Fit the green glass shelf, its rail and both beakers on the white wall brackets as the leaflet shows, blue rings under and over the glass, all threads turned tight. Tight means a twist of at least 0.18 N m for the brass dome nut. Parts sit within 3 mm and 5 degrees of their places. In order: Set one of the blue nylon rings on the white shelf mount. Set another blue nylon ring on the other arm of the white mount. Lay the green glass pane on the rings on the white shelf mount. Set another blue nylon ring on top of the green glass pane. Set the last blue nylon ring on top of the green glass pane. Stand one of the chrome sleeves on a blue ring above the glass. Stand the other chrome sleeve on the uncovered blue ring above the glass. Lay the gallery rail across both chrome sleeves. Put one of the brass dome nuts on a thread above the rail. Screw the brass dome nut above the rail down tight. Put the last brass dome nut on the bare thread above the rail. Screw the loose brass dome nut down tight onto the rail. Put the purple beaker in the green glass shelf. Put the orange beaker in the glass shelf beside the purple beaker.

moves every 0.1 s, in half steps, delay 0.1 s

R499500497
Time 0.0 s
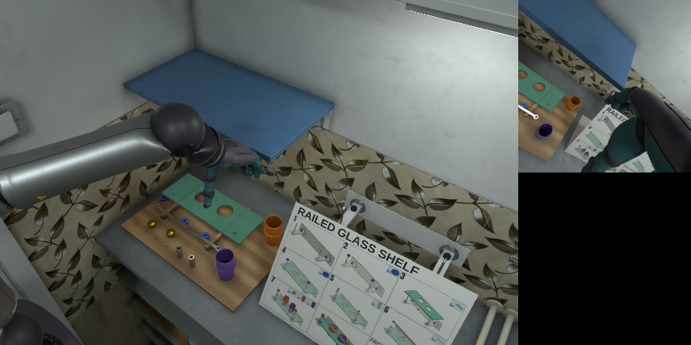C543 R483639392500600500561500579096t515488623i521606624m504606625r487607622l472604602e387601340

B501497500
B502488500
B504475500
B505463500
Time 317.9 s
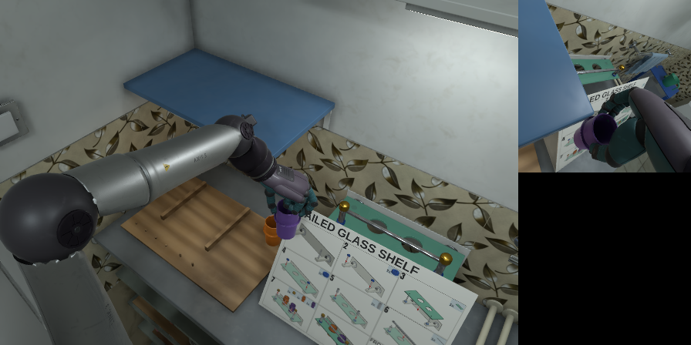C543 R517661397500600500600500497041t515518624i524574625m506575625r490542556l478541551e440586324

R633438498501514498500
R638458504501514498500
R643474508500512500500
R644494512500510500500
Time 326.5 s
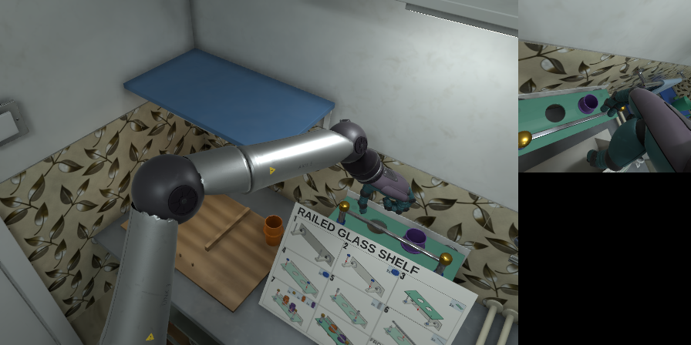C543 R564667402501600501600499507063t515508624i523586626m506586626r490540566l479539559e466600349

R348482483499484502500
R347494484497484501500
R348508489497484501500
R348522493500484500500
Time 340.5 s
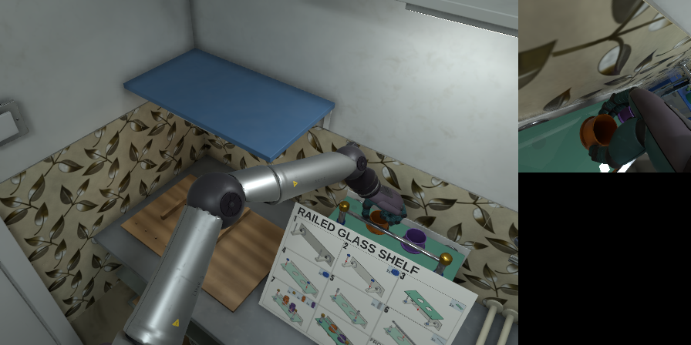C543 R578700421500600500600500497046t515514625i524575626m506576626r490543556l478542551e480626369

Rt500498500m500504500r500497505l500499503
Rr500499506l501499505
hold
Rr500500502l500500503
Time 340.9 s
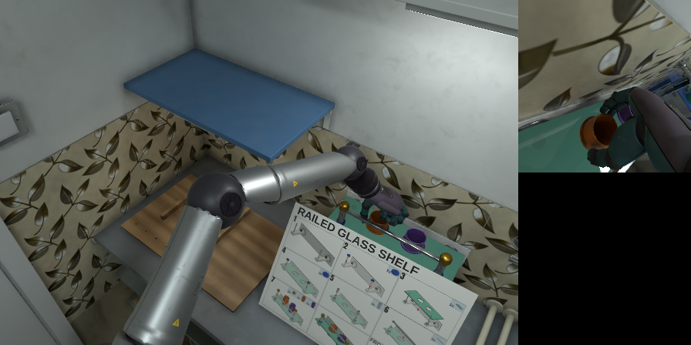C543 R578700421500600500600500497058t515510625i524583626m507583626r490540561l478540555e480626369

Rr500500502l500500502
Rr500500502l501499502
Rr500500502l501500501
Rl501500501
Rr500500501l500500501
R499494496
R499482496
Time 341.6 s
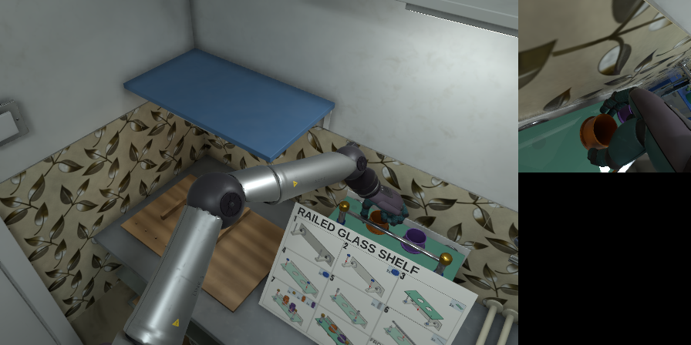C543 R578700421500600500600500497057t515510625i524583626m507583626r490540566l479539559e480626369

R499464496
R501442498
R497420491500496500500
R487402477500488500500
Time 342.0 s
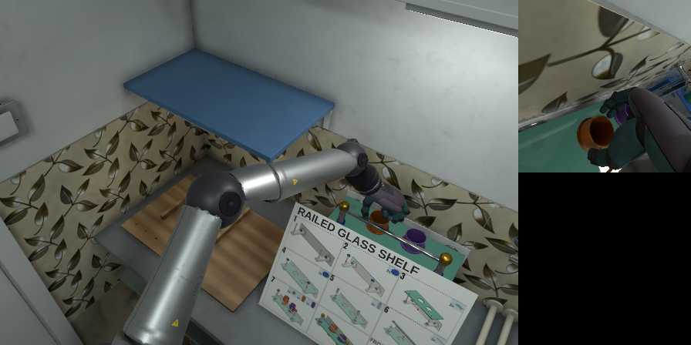C543 R578696421500600500600500497057t515510625i524583626m507583626r490540566l479539560e479625368

R475392456500480500500
R464392437500474500500
R456398424500470500500
R451406414500468500500
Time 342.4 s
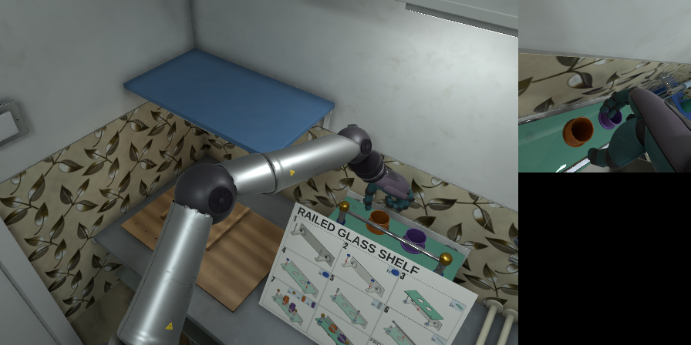C543 R575681416501600500600499505057t515510625i524583626m507583626r490540566l479539560e476614361

R449416413500468500500
R452428416500472500500
R460444430499476502500
R471460448499484502500
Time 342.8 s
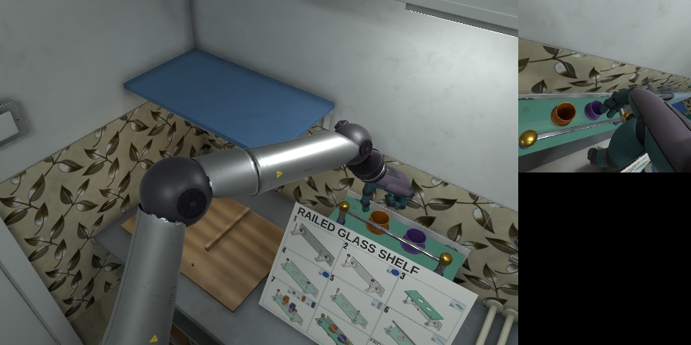C543 R568668404501600501598499521057t515510625i524583626m507583626r490540566l479539560e468599346

R482474466499490502500
R489486482
hold
hold
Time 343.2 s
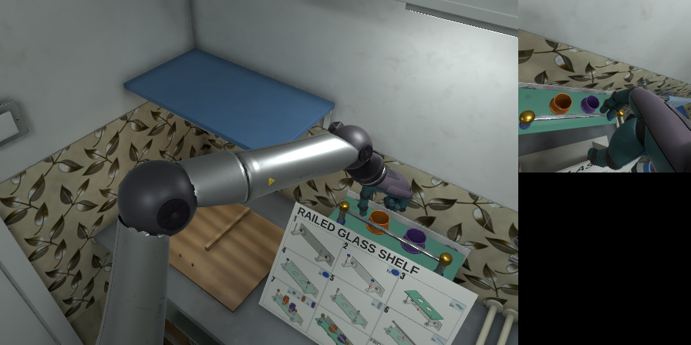C543 R564663397500600500596500528057t515510625i524583626m507583626r490540566l479539560e465594339

hold
hold
hold
hold
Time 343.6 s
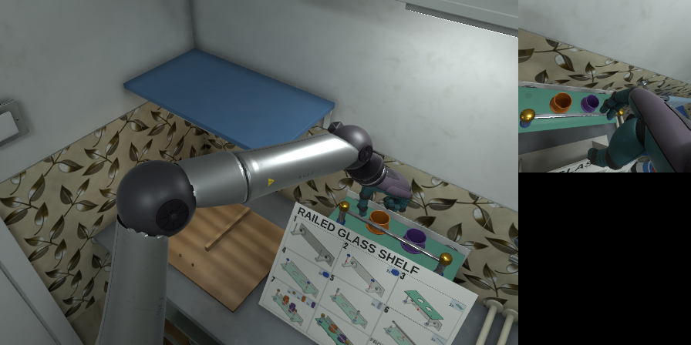C543 R564662397500600500596500528057t515510625i524583626m507583626r490540566l479539560e465593338

hold
hold
hold
hold
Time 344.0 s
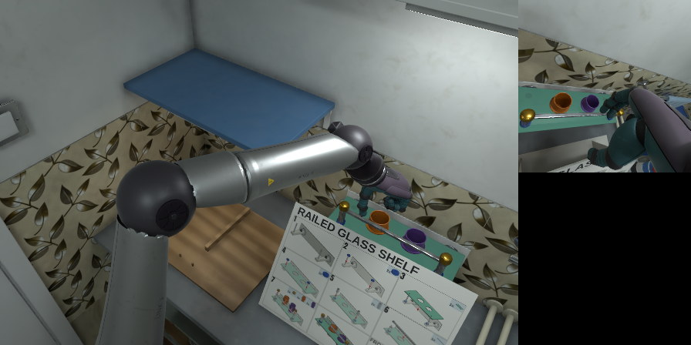C543 R564662397500600500596500528057t515510625i524583626m507583626r490540566l479539560e465593338

done
